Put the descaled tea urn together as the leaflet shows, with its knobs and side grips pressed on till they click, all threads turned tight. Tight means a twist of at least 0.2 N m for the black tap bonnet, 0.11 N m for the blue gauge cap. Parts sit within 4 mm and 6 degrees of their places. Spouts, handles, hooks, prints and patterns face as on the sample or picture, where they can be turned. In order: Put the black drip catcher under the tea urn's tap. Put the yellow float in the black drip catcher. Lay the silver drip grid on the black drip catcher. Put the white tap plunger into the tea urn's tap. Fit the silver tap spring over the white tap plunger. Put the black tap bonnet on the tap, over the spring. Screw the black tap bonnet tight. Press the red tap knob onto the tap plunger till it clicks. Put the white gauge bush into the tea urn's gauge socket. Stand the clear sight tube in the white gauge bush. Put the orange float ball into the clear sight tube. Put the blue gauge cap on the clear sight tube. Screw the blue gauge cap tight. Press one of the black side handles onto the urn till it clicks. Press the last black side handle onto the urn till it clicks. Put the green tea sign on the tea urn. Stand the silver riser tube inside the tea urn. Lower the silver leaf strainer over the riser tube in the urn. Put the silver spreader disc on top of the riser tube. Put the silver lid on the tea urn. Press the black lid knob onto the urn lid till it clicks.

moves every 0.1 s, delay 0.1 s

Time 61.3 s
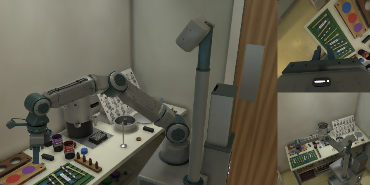C523 R406658456483598493465500594020e477606523

hold
R499501509
R498502520
R496504533
R496506541
R495507549
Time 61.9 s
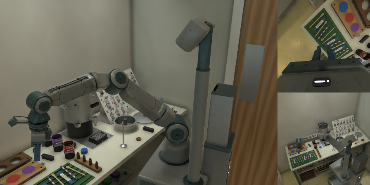C523 R405660466483598494465500594020e479604531

R495507552500501500503
R495508550500506500500e509495530
R495507545500512501500e509495525
R495506539500516502500
R496505534500518502500
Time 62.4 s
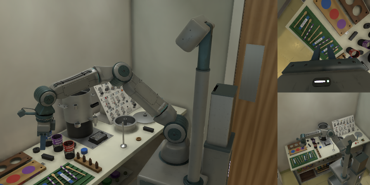C523 R401663491481598495475500597023e483600545

R496506532500519502500
R496505532500519502500
R497505533500519502500
R497505533500519503500
R497506533501519503500
